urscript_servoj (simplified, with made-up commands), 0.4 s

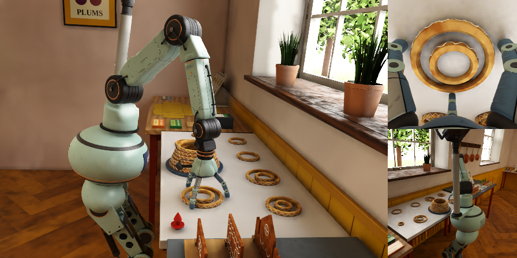R joints 44 39 117 16 20 -119, 289 -306 810, 0 1 -100, 50 87 1, 142, tips 0 -89 142, 78 45 142, -78 45 141. Torso joints 289. Base. Camera 134 -1335 1359, 10 96 -28, 99 -9 5
servoj([0.7713, 0.6886, 2.0367, 0.2774, 0.3450, -2.0798])
rq_move(0)
set_thumb([0.000, -0.089, 0.142])
set_index([0.078, 0.045, 0.142])
set_middle([-0.078, 0.045, 0.141])
set_torso([0.289])
set_base([0.000, 0.000, 0.0000])

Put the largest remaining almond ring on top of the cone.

servoj([0.7711, 0.6885, 2.0363, 0.2765, 0.3454, -2.0784])
rq_move(14)
set_thumb([0.000, -0.080, 0.146])
set_index([0.068, 0.039, 0.147])
set_middle([-0.065, 0.038, 0.146])
